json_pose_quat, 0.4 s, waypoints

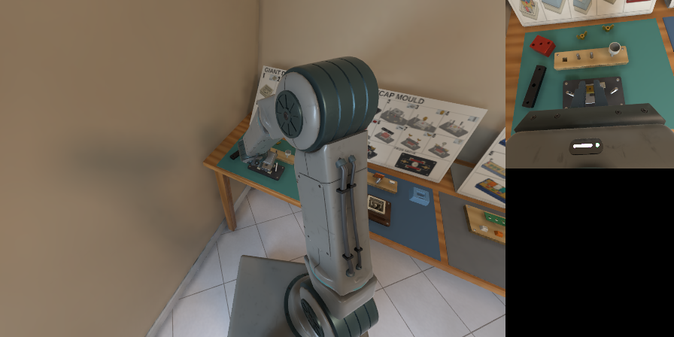R 549 170 68, 62 -22 -75, -35 -94 -1, 15. Base. Camera -1 160 634, 64 8 -76, 13 -99 0
{"arm": {"position": [0.549, 0.170, 0.068], "rotation": [0.058, 0.921, -0.167, 0.346], "gripper": 0.015}, "base": [0.000, 0.000, 0.000]}

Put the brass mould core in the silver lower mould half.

{"arm": {"position": [0.544, 0.169, 0.058], "rotation": [0.059, 0.922, -0.167, 0.344], "gripper": 0.000}}
